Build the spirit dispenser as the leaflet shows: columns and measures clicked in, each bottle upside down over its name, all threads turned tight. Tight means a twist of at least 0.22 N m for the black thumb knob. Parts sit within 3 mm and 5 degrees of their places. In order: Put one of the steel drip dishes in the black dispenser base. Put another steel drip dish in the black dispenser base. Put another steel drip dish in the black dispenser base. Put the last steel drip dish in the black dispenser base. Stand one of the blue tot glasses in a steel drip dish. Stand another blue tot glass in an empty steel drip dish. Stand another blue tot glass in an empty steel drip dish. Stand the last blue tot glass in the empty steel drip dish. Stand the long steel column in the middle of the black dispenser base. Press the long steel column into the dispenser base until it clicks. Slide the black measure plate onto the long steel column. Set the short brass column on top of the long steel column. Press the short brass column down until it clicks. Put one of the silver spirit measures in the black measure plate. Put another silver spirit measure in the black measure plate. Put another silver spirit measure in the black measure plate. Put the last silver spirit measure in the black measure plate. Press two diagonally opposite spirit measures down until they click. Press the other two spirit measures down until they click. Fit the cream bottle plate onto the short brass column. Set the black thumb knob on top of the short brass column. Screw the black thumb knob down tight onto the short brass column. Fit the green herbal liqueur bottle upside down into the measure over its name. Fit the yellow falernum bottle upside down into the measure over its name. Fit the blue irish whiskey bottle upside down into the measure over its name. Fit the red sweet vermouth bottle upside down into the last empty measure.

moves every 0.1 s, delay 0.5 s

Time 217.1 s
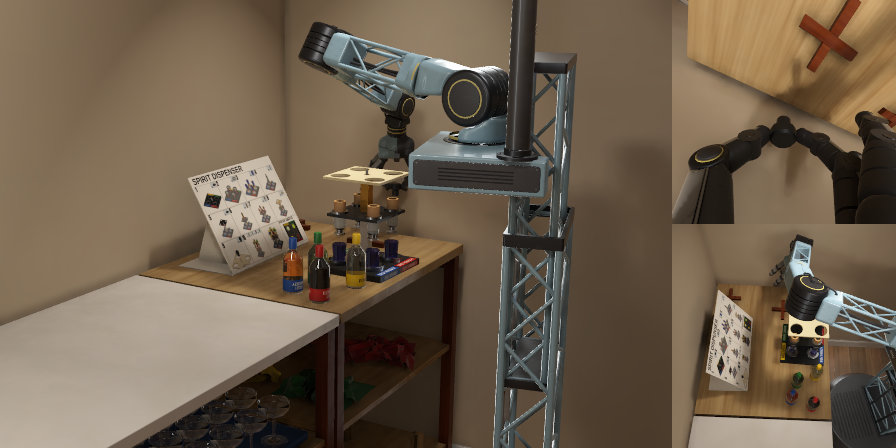C514 R552660999500596528400498509030t500470676i530599674m500524678r470603673e497550922

R482481442496471499500e492464464
R482485440496472499500e493466463
R482485440497472500500e497465463
R483485440497472501500e501463463
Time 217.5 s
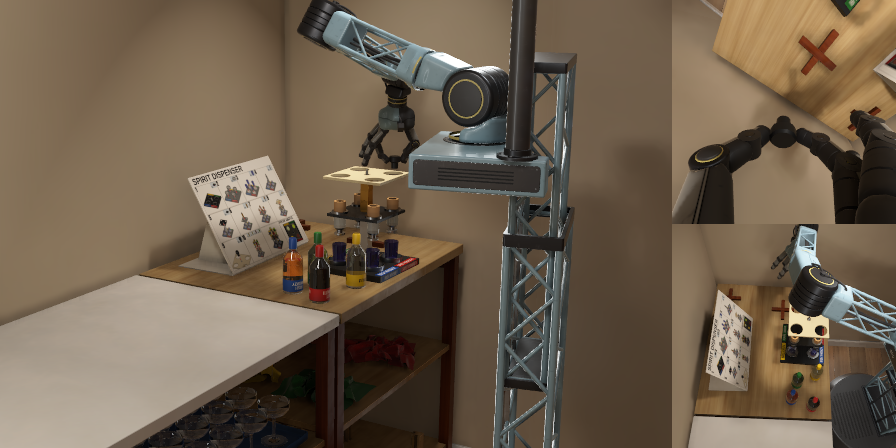C514 R550638999497597524400499491030t500470676i530594676m500524678r470598675e497533916

R483485440497472502500e504463462
R483485440498472502500e506463461
R483485440499471502500e509463460
R482485440499472503500e512463460
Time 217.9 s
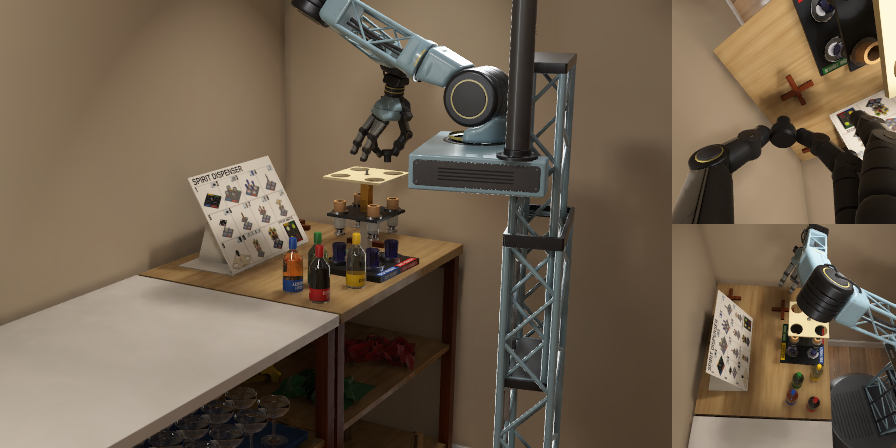C514 R541629997488598517415499447030t500470676i530594676m500524678r470596676e494513897

R482487441499473503500e515465461
R484493447500473504500e516470468
R487501455501474504500
R492508472500480503500
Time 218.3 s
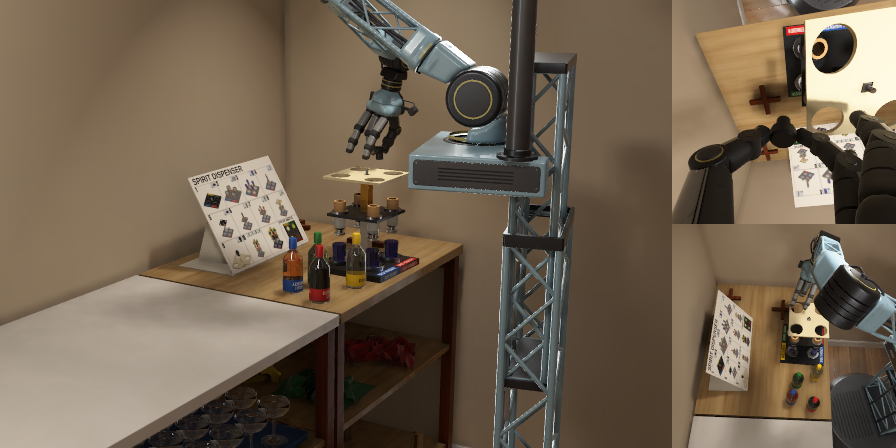C514 R535624975481598510439497421030t500470676i530594676m500524678r470596676e495501884

R496510488500487502500
R499508497500493501500
hold
hold
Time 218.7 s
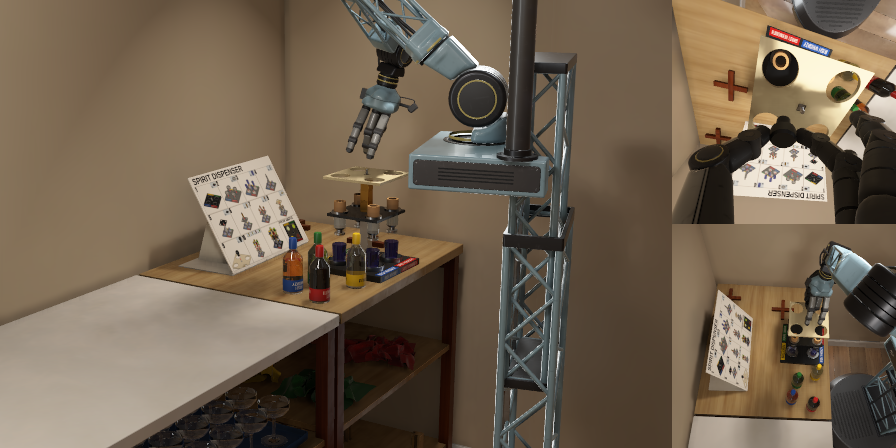C514 R527620949473596502478496402030t500470676i530594676m500524678r470596676e502484866

hold
hold
hold
hold
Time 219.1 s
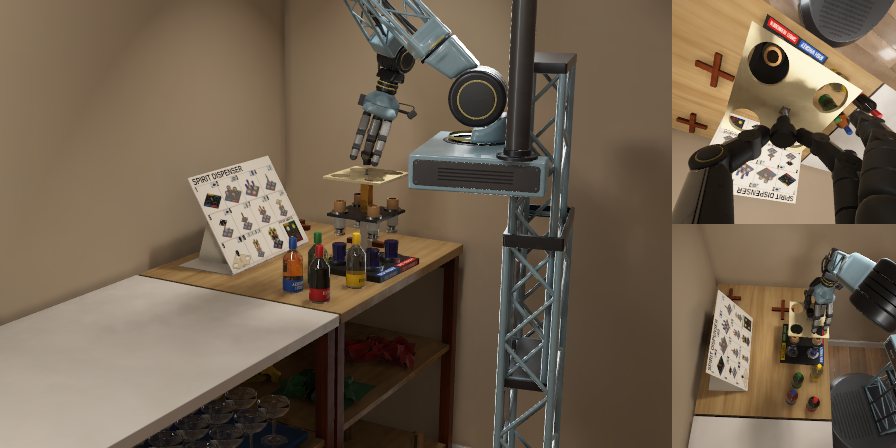C514 R527623946472596499491497400030t500470676i530594676m500524678r470596676e503484868

R499503499
R499505498501500499500
R499507498
R500507498501500499500
R500507500
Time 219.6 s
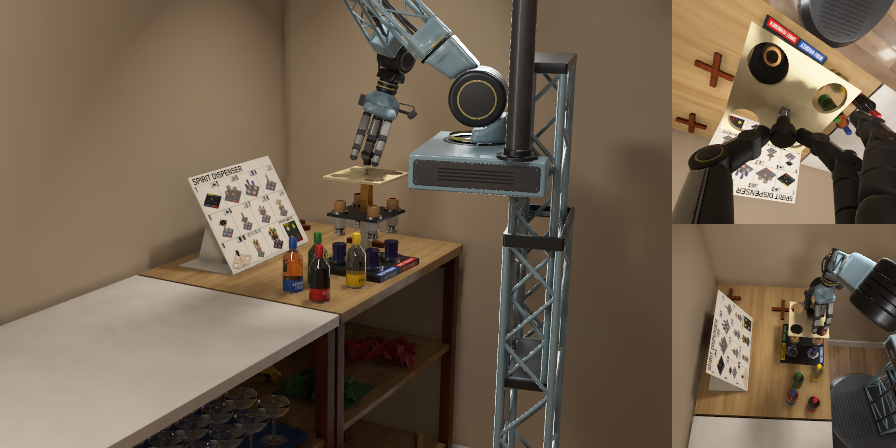C514 R526623946472596499491496401030t500470676i530594676m500524678r470596676e503484868

R500504501
R500502500
hold
hold
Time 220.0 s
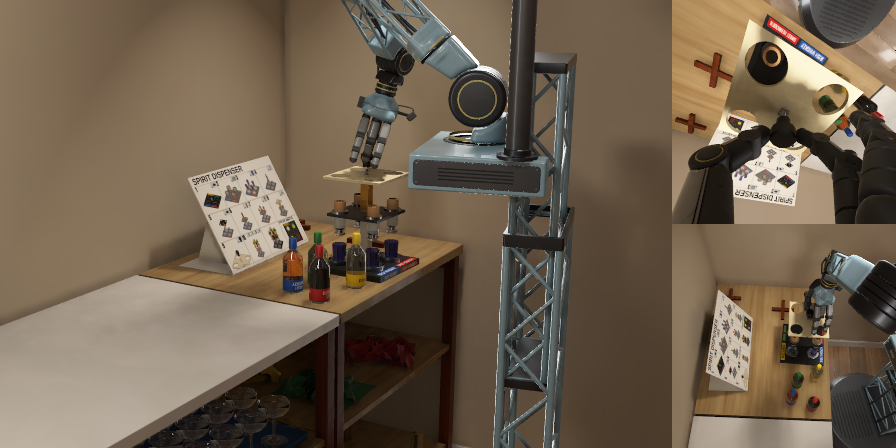C514 R526625945473596500491497400030t500470676i530594676m500524678r470596676e502485868

hold
R500503500
R500506500
hold
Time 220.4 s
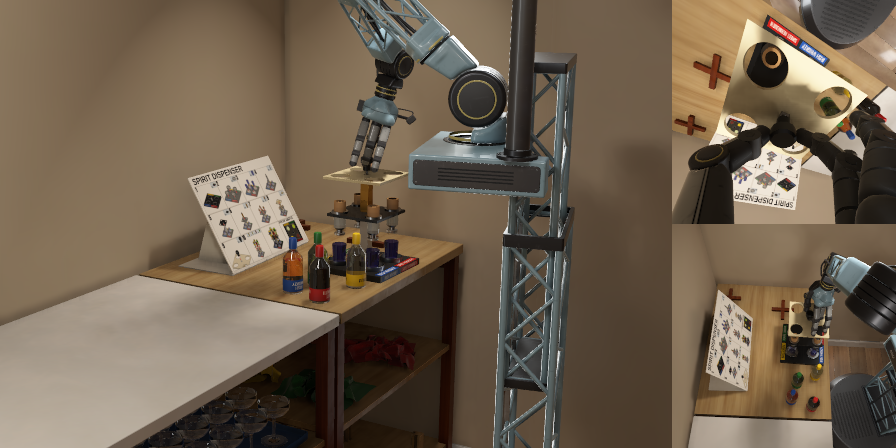C514 R526627945473596500490498400030t500470676i530594676m500524678r470596676e501486868

hold
hold
hold
R500500500500499500500t500504499m500494499r500499500
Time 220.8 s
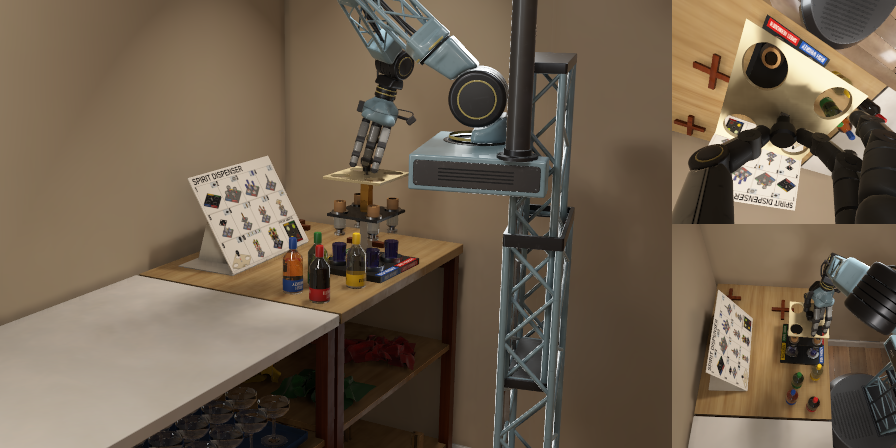C514 R526628945473596500491498400030t500470676i530594676m500524678r470596676e501486869

Rt500499500m500499500r500501500
R500500500500498500500m500501500r500501500
R500501500500494499500t500499500
R499501501501479497500t500499500m500501500r500499500
R499500501501462494500t500499500i500502499m500501500r500501499e496506504
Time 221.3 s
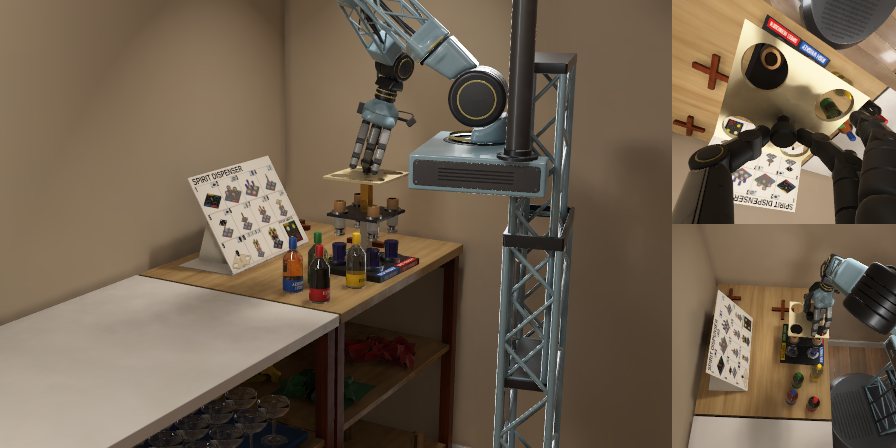C514 R526628945473596501491498400030t500471676i530594676m500525678r470596676e501486869

R499499502502453493500t500496500i500504498m500505500r500503498
R499500501503451493500t500497500
R499500501505452494500t500498500e500498494
R499499500506452495500i500512494r500512493
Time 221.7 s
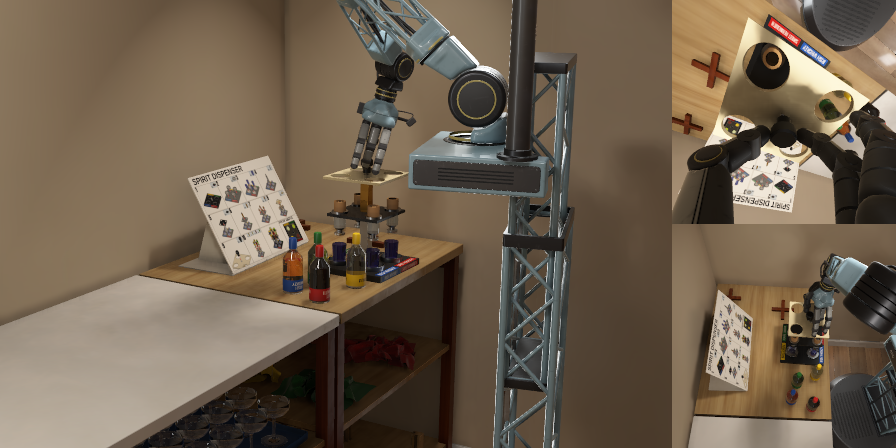C514 R526628945474597499498498400034t500469676i530594676m500526678r470597676e501487870

R498499500506452496500i500515492r500516490
R499500500507452498500i500520488r500516490e510487490
R500500500507452499500r500515489
R500500499507452500500i500511491r500511492
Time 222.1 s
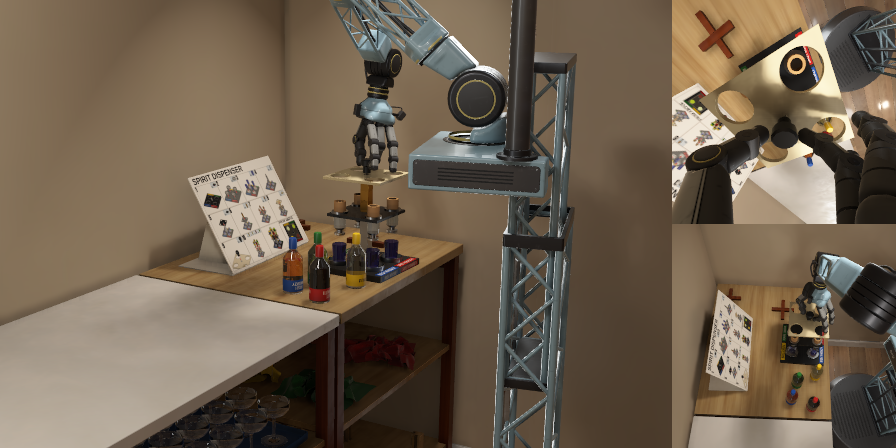C514 R526629946486598490554499416040t500467676i530597675m500530678r470599675e500488870

R499499499505452500500i500507494r500507494
R500500500502452500500
R500500500500452500500i500503497r500502498
R500500501500455500500r500504496
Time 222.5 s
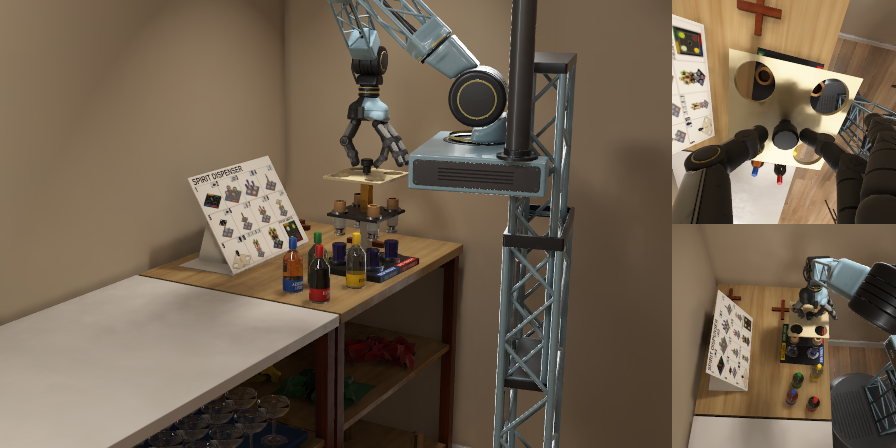C514 R526628946497600494595501470041t500466676i530612667m500531678r470613666e503484867

R501499500500471500500i500501499
hold
hold
Rr500505496
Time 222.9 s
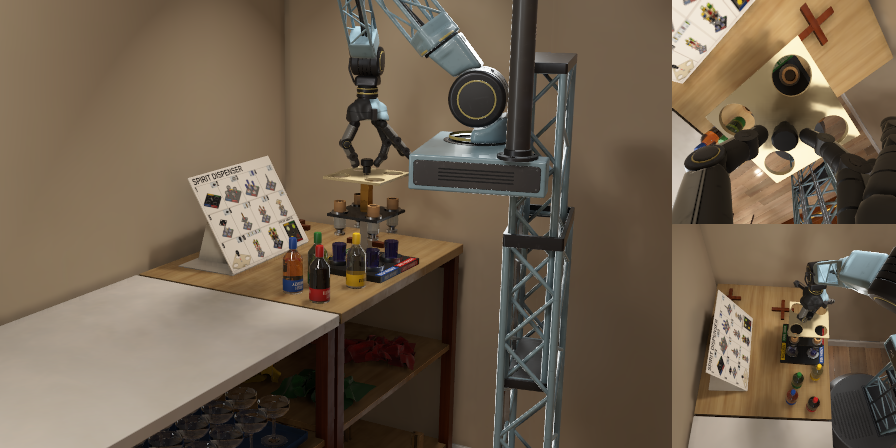C514 R526629946499600500588501547042t500466676i530623658m500532678r470621660e515474869

Rt500501500m500498500r500503497
R500500500500501500500t500505500m500494500
R500500500500502500500t500508500m500491500
R500500500500502500500t500510500m500494500
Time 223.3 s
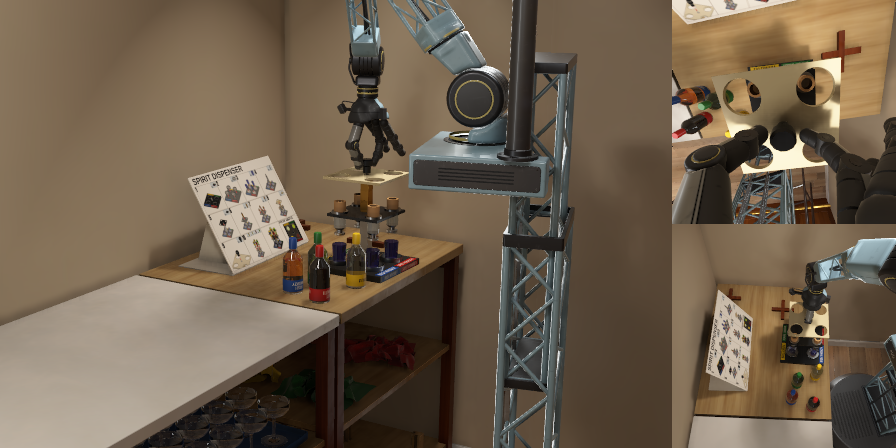C514 R526628946499600500567500575042t500466676i530624657m500532678r470622660e519472871

R500500500500505500500t500501500m500499499
R500500500500521500500t500502499i500499502m500493498r500499501
R500500500500537500500t500506497i500496504m500486495r500494505
R500500500500546500500t500510496i500493506m500482494r500493506e474517488
